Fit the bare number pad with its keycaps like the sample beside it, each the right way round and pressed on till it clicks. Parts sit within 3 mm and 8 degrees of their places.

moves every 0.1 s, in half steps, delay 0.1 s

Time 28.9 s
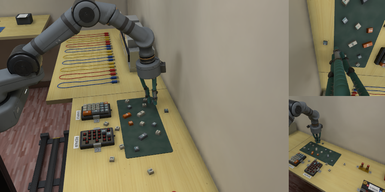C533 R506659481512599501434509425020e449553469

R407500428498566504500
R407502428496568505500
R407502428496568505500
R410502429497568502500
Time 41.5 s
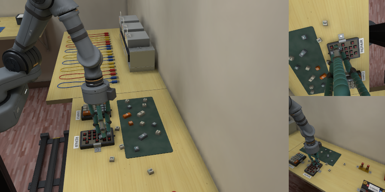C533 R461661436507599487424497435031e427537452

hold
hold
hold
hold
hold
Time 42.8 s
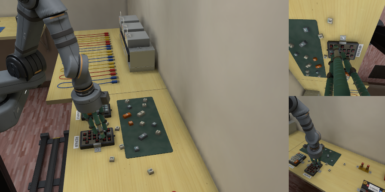C533 R459659432515598516445522419030e426534432

R496502490518480491500e496518464
R495506492515480490500e500520460
R497506492512486493500e500512469
Re500506486
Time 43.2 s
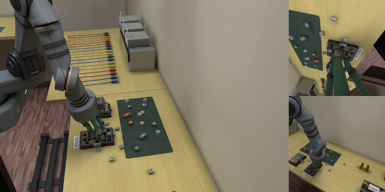C533 R459660430518594530458535416030e426537424

R500500500502498499500
hold
hold
hold
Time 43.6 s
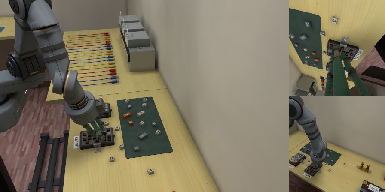C533 R459660430518593531459536416030e426538424

hold
R498500501
R497502502
hold
hold
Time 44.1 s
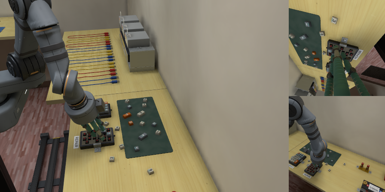C533 R458660430518593531459536416030e426538424

hold
R504504502
R505510504
R503514505
R503512505
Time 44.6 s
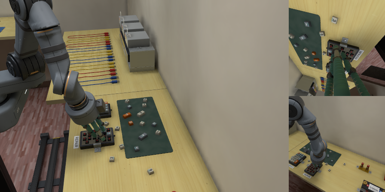C533 R459661430518593531459536416030e427539423

R502508503
hold
R500502500
hold
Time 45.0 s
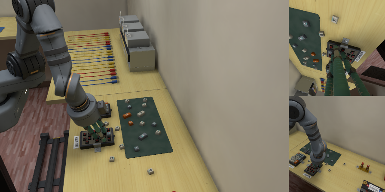C533 R459663431518593531459536416030e428540423

R500500500500500500488
hold
hold
hold
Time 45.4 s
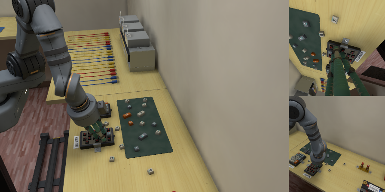C533 R459663431518593531459536416022e428540423

hold
hold
R500498500
R500494500
R500490500
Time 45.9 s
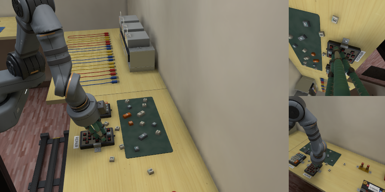C533 R459663431518593531459536416021e428539424

R500486500
R500484500
R500484500
R500490500
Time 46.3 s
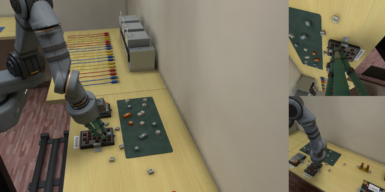C533 R459659431518593531459536416021e426537425

R500496500
hold
hold
R500494500
R503488501498500501500
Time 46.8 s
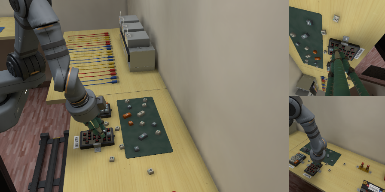C533 R459658431518593531459536416021e425536426

R518492503493500507500
R538500507484500512500
R556506514476498518500
R570510517471498521500
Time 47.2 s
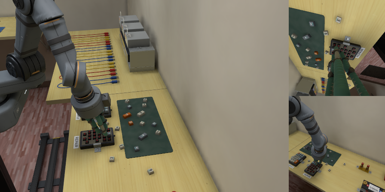C533 R464657432511597523457526413021e430536432

R577514517467500523500
R576524516466500521500
R567532512470500519500
R545530507480500513500
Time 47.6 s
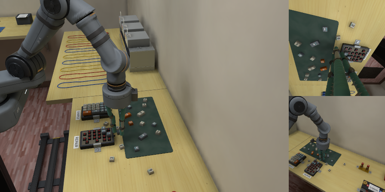C533 R481661436493600499457497410021e447547444

R524522504489500505500
R507514500
R500510500
R498508501
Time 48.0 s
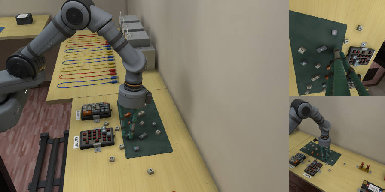C533 R485666437489599492457488411021e452552446

R498508501
hold
R499502498500500500510
R502500499500500500509
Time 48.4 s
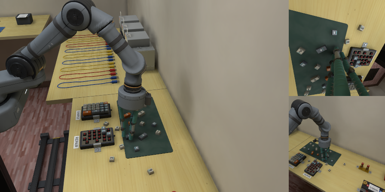C533 R485667437489599492457488411022e452552446

hold
R500500500
R497494499
R500478500
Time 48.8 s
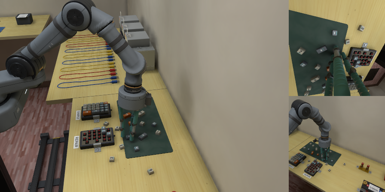C533 R485667437489599492457488411031e452552446

R500470500
R500482500
hold
hold
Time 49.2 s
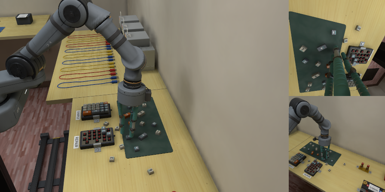C533 R485663437489599492457488410031e450550446

hold
hold
R499500498503496498500
R499500498507490493500
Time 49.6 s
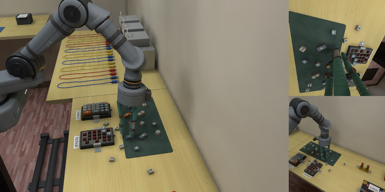C533 R485663437490599493458489410031e450549446

R498502497510484489500
R498504497510482486500
R498508497510486489500
R499508498506492494500
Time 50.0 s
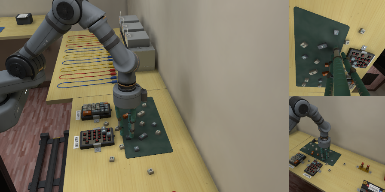C533 R485664436499600499468499405031e447546443

R501504497501496497500
hold
hold
R502508503
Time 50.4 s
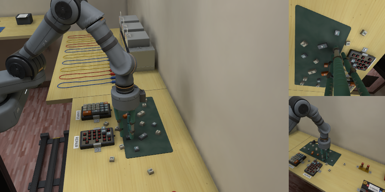C533 R485665436500600500470500405031e446546442

R503514505503502501500
R500516504
R500514500500500500500
R500508500
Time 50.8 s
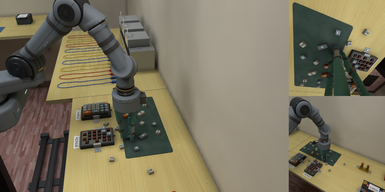C533 R485668437500600501469501405031e448548442

R500504500
hold
hold
R500500500500500500487
hold
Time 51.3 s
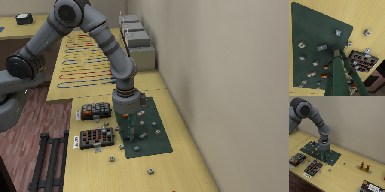C533 R485668437500600500470500405031e449548442

hold
hold
hold
hold
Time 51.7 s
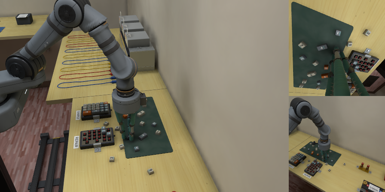C533 R485668437500600500470500405020e449549442

R500496500
R500482500
R497466499
R483456499
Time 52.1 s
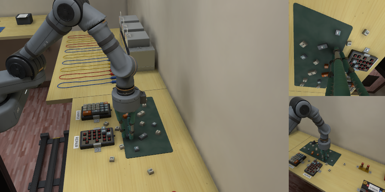C533 R485664437500600500470500405020e446546442

R464456499500502500500
R440470498
R421488495499502503500
R421500495499504503500
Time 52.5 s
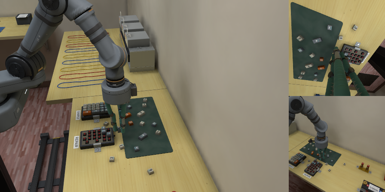C533 R473658436501600500468501405020e436538443

R434506497
R456510497
R476510499
R488506500
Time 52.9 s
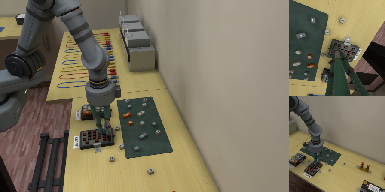C533 R462659435500600500467500406020e431536443

R496502500500502500500
hold
hold
R502500499
hold
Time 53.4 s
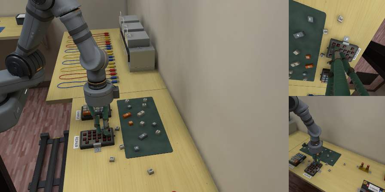C533 R462660435500600500466500406020e431536443

hold
hold
R500502500498498501500
R498506501
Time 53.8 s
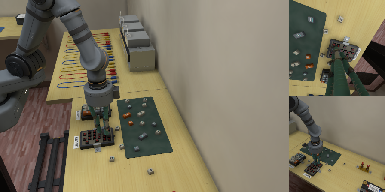C533 R462660435500600500467500406020e432536443

R498510501
R499512498
R500508500
R500504500
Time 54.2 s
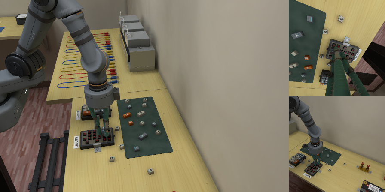C533 R462662435500600499467499406020e433537443

hold
R500502500500500500510
hold
R500500500500500500505
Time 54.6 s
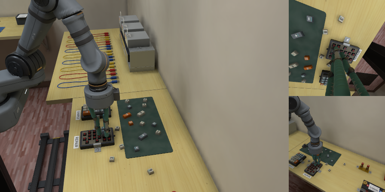C533 R462662435500600500467499406024e433537443

R500498500
R501496502
R500496500
hold
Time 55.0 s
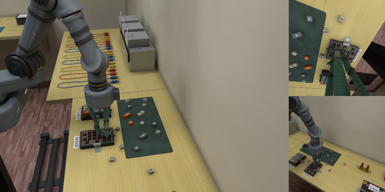C533 R462661435500600500467499406026e433537443

hold
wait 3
R500500500500500500481
hold
hold
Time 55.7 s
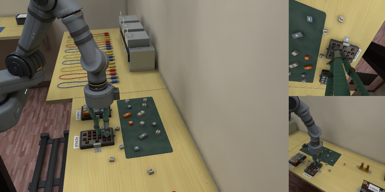C533 R462661435500600500467499406021e433537443

hold
hold
hold
R500502500
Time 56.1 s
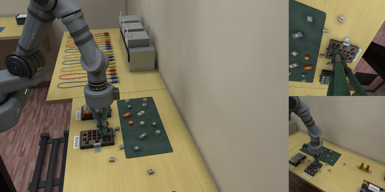C533 R462661435500600500467499406004e433537443

R500508500
R497508499502504499500e501508502
R497506499502510499500
R498506501500512500500
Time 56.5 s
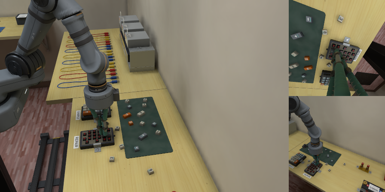C533 R461662435500600500464501407002e433537443

R500512500
R500516500
R500520500500500500497
hold
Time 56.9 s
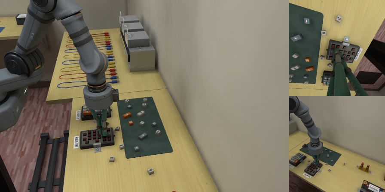C533 R461663435501600500461500408002e433538443

R501520502
hold
hold
hold
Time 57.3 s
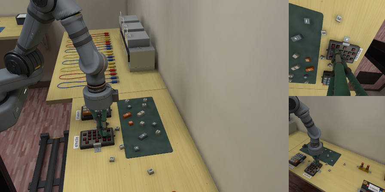C533 R461663435501600500461501408002e433538443

hold
R500504500
R503488501499498503525
R517480501498490501500
R536480501500480500500
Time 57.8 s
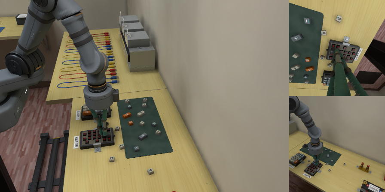C533 R462661435500600500462500407007e432537444

R565490502500468500500
R592500503500456500500
R600510505500452500500
R596516503502452499500
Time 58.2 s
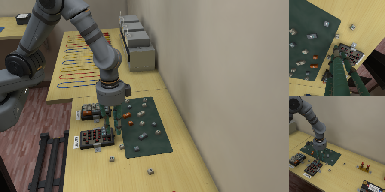C533 R478660436500600500489500401031e442542443

R588518504502456499500
R575520502501462497500
R552518503501474497500
R529512501501486497500
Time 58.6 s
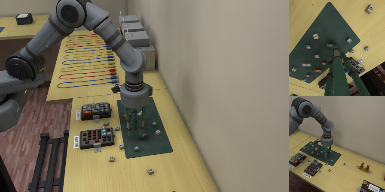C533 R496664437499600500520500402031e453551441

R512504500501494497500
hold
hold
hold
